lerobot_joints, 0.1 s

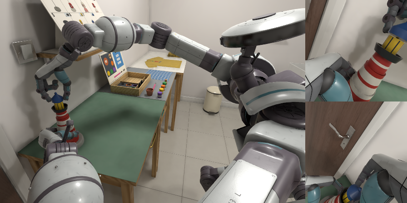R joints 145 15 -96 81 85 -64 42, 851 151 1047, -1 -1 -100, 88 47 -1, 23, tips 21 30 153, 22 90 154, 9 55 87. L joints 120 60 -99 103 65 -11 91, 850 161 870, 15 -85 -50, -99 -16 -2, 65, tips 24 -15 153, 31 -98 154, 6 -103 154. Torso joints 284. Base. Camera 358 620 1359, 19 -85 -49, -97 -23 3
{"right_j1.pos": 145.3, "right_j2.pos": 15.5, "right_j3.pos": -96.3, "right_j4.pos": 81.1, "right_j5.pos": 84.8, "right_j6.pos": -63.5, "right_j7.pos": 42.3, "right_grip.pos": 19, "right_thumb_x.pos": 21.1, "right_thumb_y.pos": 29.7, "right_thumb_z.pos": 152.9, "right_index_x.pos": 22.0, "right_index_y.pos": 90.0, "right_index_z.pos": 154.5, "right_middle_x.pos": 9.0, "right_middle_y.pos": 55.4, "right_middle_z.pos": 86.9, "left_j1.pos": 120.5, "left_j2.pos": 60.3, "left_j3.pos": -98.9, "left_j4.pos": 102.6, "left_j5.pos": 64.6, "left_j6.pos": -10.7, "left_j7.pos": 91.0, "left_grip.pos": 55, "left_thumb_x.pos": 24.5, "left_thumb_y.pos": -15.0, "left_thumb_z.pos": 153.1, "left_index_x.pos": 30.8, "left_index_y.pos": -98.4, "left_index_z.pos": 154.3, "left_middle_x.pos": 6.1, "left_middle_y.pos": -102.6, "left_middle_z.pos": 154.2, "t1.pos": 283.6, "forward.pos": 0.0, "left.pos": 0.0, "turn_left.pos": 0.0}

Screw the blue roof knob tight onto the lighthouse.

{"right_j1.pos": 145.2, "right_j2.pos": 15.2, "right_j3.pos": -96.3, "right_j4.pos": 80.6, "right_j5.pos": 85.0, "right_j6.pos": -63.6, "right_j7.pos": 42.0, "right_grip.pos": 22, "right_thumb_x.pos": 14.1, "right_thumb_y.pos": 27.7, "right_thumb_z.pos": 152.9, "right_index_x.pos": 30.0, "right_index_y.pos": 93.0, "right_index_z.pos": 154.5, "right_middle_x.pos": 9.0, "right_middle_y.pos": 55.4, "right_middle_z.pos": 86.1, "left_j1.pos": 120.0, "left_j2.pos": 59.9, "left_j3.pos": -99.2, "left_j4.pos": 102.1, "left_j5.pos": 64.8, "left_j6.pos": -11.0, "left_j7.pos": 91.2, "left_grip.pos": 42, "left_thumb_x.pos": 23.3, "left_thumb_y.pos": -43.0, "left_thumb_z.pos": 149.0, "left_index_x.pos": 29.1, "left_index_y.pos": -79.7, "left_index_z.pos": 151.3, "left_middle_x.pos": 5.6, "left_middle_y.pos": -92.5, "left_middle_z.pos": 153.0, "t1.pos": 283.3, "forward.pos": 0.0, "left.pos": 0.1, "turn_left.pos": 0.0}
